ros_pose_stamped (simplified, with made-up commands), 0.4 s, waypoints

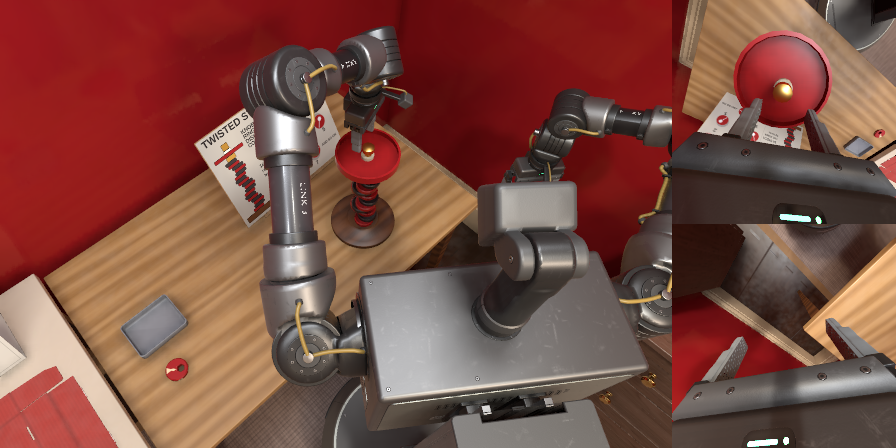R 505 -329 187, 0 0 -100, 0 100 0, 110. L 578 96 375, 0 0 -100, -84 55 0, 60. Base. Camera -145 237 1210, 51 -5 -86, -11 -99 -1
right_pose: {position: {x: 0.5048, y: -0.3295, z: 0.1866}, orientation: {x: 0.000, y: -1.000, z: -0.001, w: 0.000}}
right_gripper: {position: 0.1100}
left_pose: {position: {x: 0.5780, y: 0.0956, z: 0.3754}, orientation: {x: -0.475, y: 0.880, z: -0.001, w: 0.001}}
left_gripper: {position: 0.0600}
base: {forward: 0.0000, left: 0.0000, turn_left: 0.000}

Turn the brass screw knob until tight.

right_pose: {position: {x: 0.5050, y: -0.3289, z: 0.1866}, orientation: {x: -0.001, y: -1.000, z: 0.000, w: 0.000}}
left_pose: {position: {x: 0.5917, y: 0.1826, z: 0.4006}, orientation: {x: -0.475, y: 0.880, z: -0.001, w: 0.000}}
